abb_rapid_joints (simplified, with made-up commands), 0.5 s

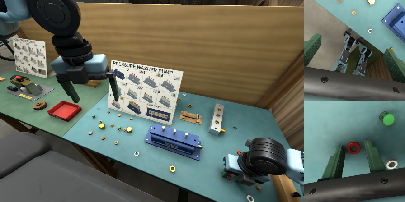R joints 99 52 -103 121 72 -75 72, 384 -225 14, 0 0 -100, 0 -100 0, 36. L joints 6 133 31 126 131 -75 73, 349 279 314, 0 0 -100, 43 -90 0, 110. Torso joints 460. Base. Camera 158 28 543, 69 25 -68, 34 -94 0
T_ROB_R: MoveAbsJ [98.5,52.2,-102.7,121.4,72.2,-75.4,72.2], v10, fine, tool0;
T_ROB_R: g_MoveTo 36.3;
T_ROB_L: MoveAbsJ [5.5,132.9,30.9,125.6,130.5,-75.1,72.7], v10, fine, tool0;
T_ROB_L: g_MoveTo 110.0;
Set_torso [460.3];
Set_base [0.0,0.0,0.0];

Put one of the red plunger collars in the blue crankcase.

T_ROB_R: g_MoveTo 9.3;
Set_base [0.0,-0.1,0.0];
